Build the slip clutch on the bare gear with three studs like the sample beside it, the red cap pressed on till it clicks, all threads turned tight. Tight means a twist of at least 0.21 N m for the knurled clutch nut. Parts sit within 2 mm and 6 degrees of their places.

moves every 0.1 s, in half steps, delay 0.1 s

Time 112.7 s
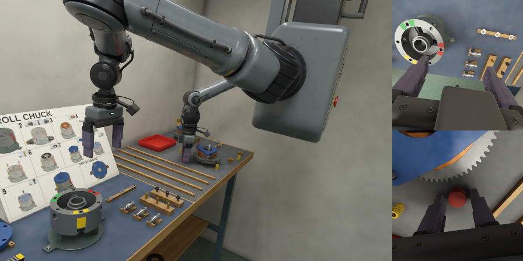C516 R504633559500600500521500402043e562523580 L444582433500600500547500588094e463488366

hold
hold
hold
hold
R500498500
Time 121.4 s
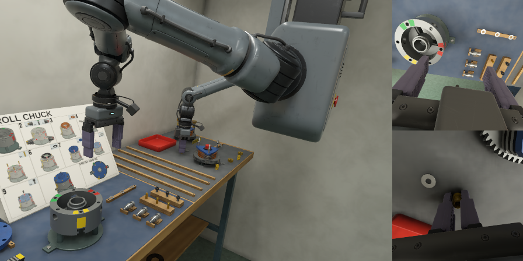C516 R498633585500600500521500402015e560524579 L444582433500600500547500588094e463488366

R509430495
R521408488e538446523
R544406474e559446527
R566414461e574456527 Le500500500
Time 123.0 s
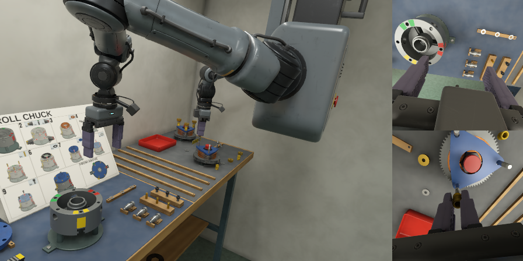C516 R518603572500600500521500402015e584506588 L444582433500600500547500588094e463488366

hold
hold
R500508500
R500516500
R500520500
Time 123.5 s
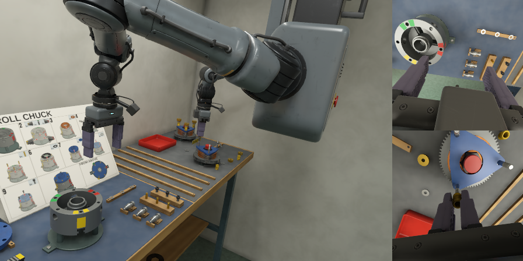C516 R518604572500600500521500402015e584506588 L444582433500600500547500588094e463488366

R500522500
R500534500
R500544500
R500540500
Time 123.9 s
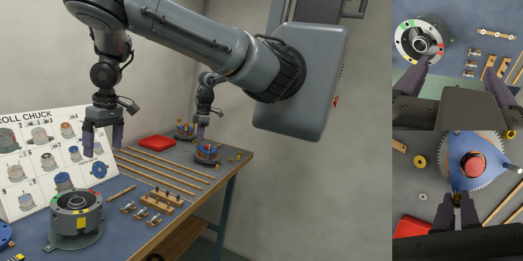C516 R518611572500600500521500402015e582509587 L444582433500600500547500588094e463488366

R500528500
R500514500
R500504500
hold
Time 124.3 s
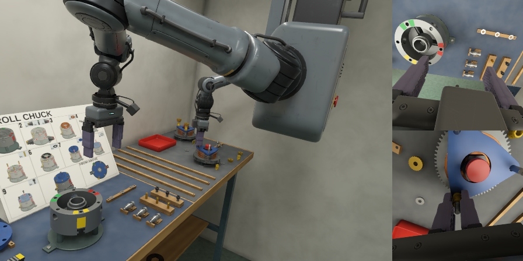C516 R518615572500600500521500402015e581512587 L444582433500600500547500588094e463488366

hold
R500502500500500500510
R500502500500500500509
hold
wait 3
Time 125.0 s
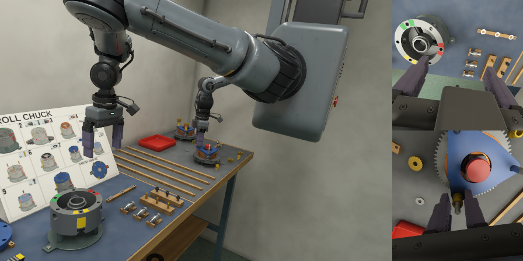C516 R518616572500600500521500402024e581512587 L444582433500600500547500588094e463488366

R500488500
R503466500
R518444506e531470506
R546430514
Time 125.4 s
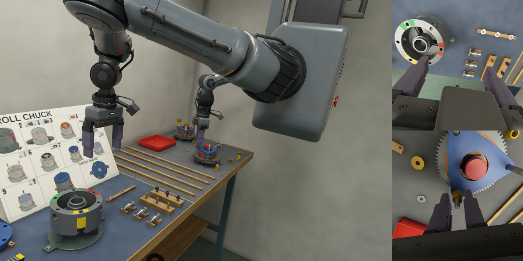C516 R518611572500600500521500402024e582511587 L444582433500600500547500588094e463488366

R577446524
R605486529
R619516531
R621528532
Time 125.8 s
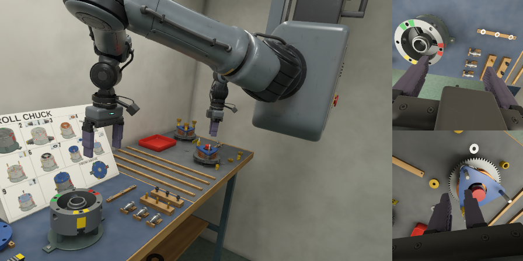C516 R537603578500600500521500402024e601507589 L444582433500600500547500588094e463488366

R619530534
R619532534
R608546530
R587570524
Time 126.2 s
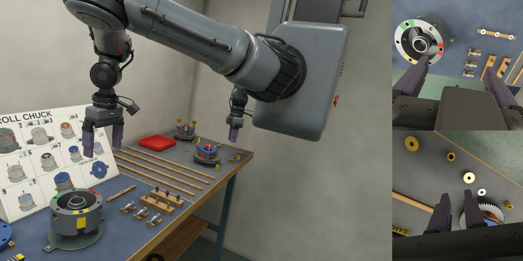C516 R563610585500600499521499402024e628512583 L444582433500600500547500588094e463488366

R557576515502500499504
R526564507
R507540502
R500516503
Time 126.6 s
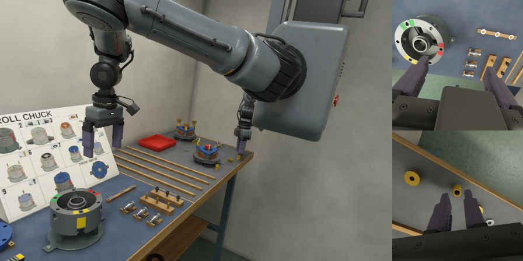C516 R574625588501600500521500402024e634513580 L444582433500600500547500588094e463488366

hold
R500500500
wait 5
R499498498
hold
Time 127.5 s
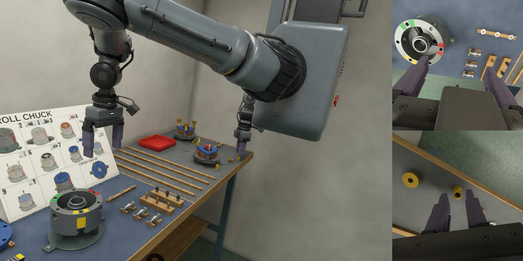C516 R574626588500600500521500402028e633514581 L444582433500600500547500588094e463488367

R498498501
hold
hold
R502516499
R502530499
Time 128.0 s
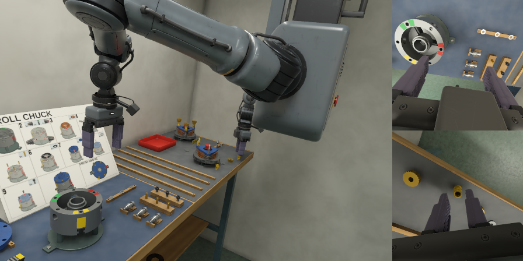C516 R573626588500600500521500402028e633514581 L444582433500600500547500588094e463488367

R500534500
R500530500
R502518499
hold
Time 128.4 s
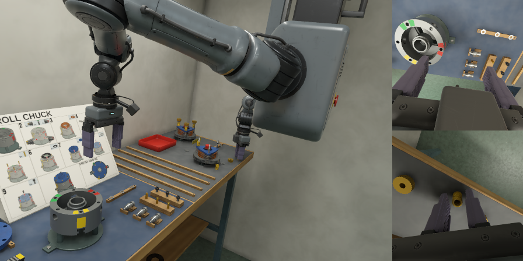C516 R574633588501600500521500402028e630514582 L444582433500600500547500588094e463488367

hold
R498500501498500501481
hold
hold
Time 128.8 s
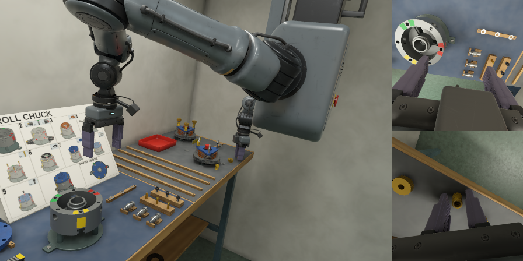C516 R574633588500600499521499402028e629515582 L444582433500600500547500588094e463488367

hold
hold
hold
R500498500
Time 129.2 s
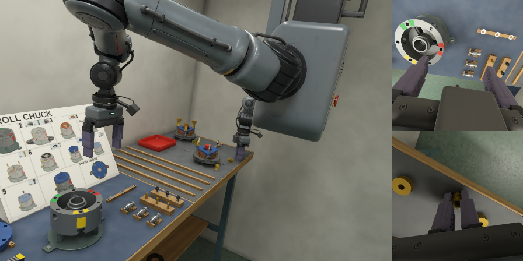C516 R574633588500600499521499402015e629515582 L444582433500600500547500588094e463488367

R497484500
R489468496
R469454484
R447442474
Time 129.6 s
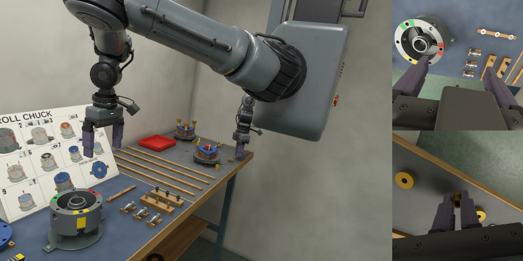C516 R572628587500600499521499402015e631514582 L444582433500600500547500588094e463488367

R432432471
R428428469
R428428466
R428428466
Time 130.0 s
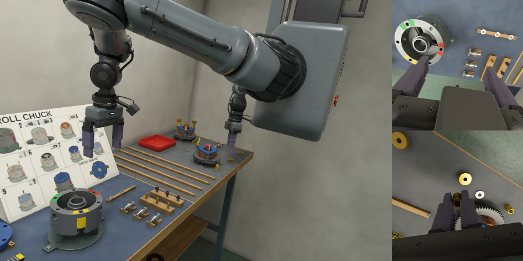C516 R557613581500600500521500402015e625513584 L444582433500600500547500588094e463488367

R429432468
R436446470
R458482481
R480514491500500500500
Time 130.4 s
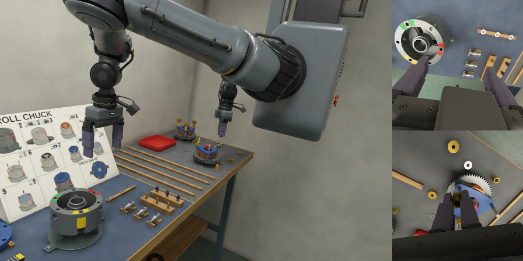C516 R542600574500600500521500402015e612510588 L444582433500600500547500588094e463488367

R495518497
hold
hold
hold
R500508500
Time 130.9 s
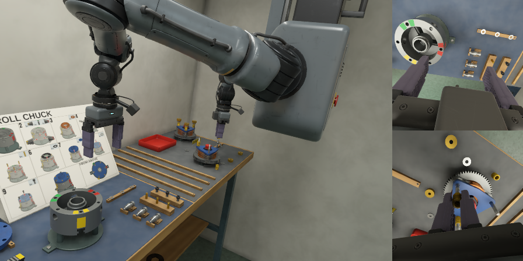C516 R541602573500600500521500402015e608510588 L444582433500600500547500588094e463488367

R499516498
R499520498
R500522500
R500534500
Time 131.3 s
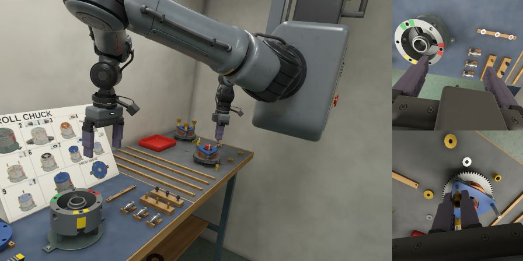C516 R541605573500600500521500402015e608511588 L444582433500600500547500588094e463488367

R500544500
R500540500
R500528500
R500514500
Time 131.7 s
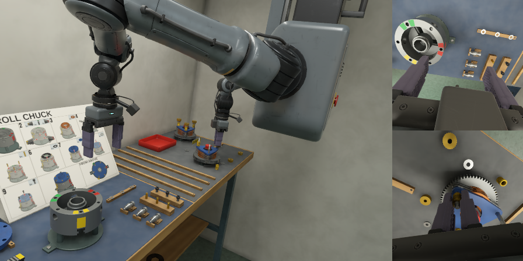C516 R541614573500600500521500402015e606514588 L444582433500600500547500588094e463488367

hold
hold
R500500500500500500510
R500500500500500500509
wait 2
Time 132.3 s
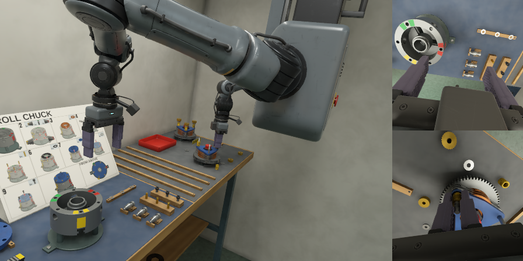C516 R541615573500600500521500402015e605514588 L444582433500600500547500588094e463488367

hold
hold
R500496500
R500478500
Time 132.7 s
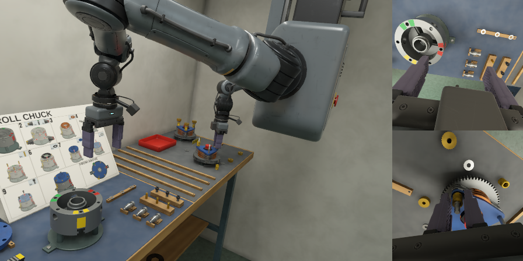C516 R541615573500600500521500402024e605514588 L444582433500600500547500588094e463488367

R500456500500498500500
R501434494500484500500
R500426484500466500500
R501462473502440499500e498484501
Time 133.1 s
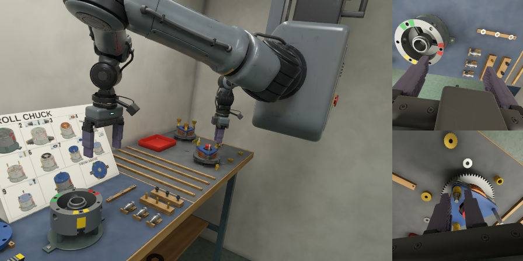C516 R541606573500600500526500403024e608512588 L444582433500600500547500588094e463488366

R502510462500418500500e484496503
R503534456500408500500e478504502
R503536456500408500500
R503536456500408500500
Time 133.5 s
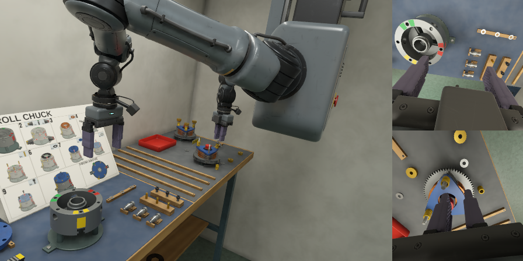C516 R541605565500600500574500432024e606510588 L444582433500600500547500588094e463488366

R503536456500408500500
R503536456500406500500
R502536459500408500500e467506501
R501538460500412500500
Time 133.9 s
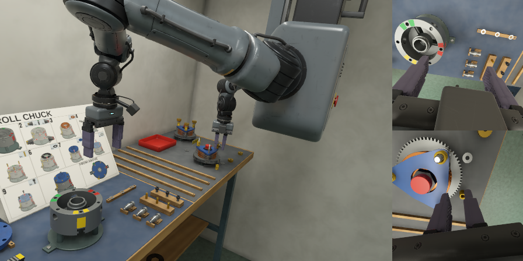C516 R542613555500600500600500497024e600513589 L444582433500600500547500588094e463488367

R501540463500420500504
R502546475500448500500
R502544490500478500500
R500526497498494501500
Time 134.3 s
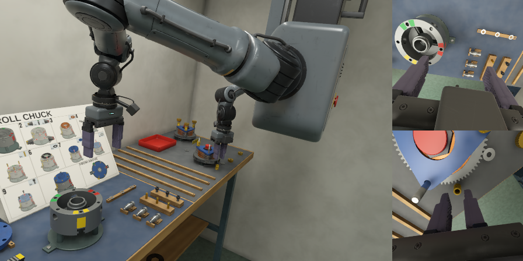C516 R542622548500600500586500551024e592517588 L444582433500600500547500588094e463488366

R500508500498498501500
hold
hold
hold
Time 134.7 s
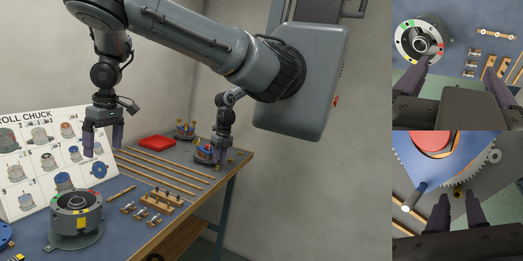C516 R542625548500600500585500553028e592518588 L444582433500600500547500588094e463488366

hold
R500514500
R499528498
R499534498
R500532500
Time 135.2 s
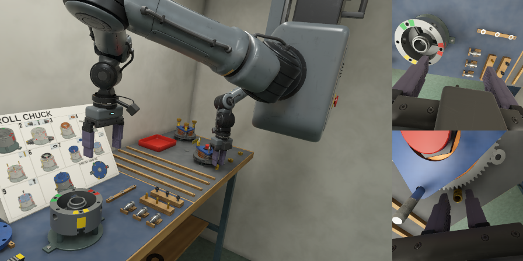C516 R542629547500600500585500553028e591520588 L444582433500600500547500588094e463488366

R500518500
hold
R500500500
R500500500500500500481
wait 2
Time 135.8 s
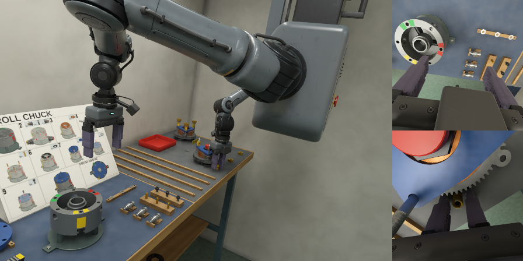C516 R542633548500600500585500553028e590522587 L444582433500600500547500588094e463488366

hold
hold
hold
R500490500
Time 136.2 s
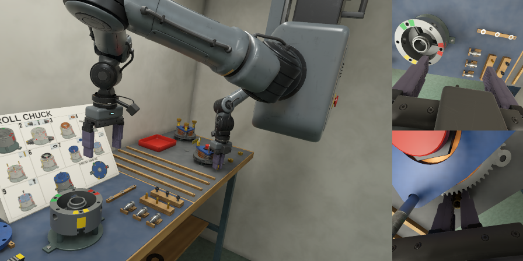C516 R542633548500600500585500553015e589522587 L444582433500600500547500588094e463488366

R500474500
R501450502
R500422500e515458506
R493402504
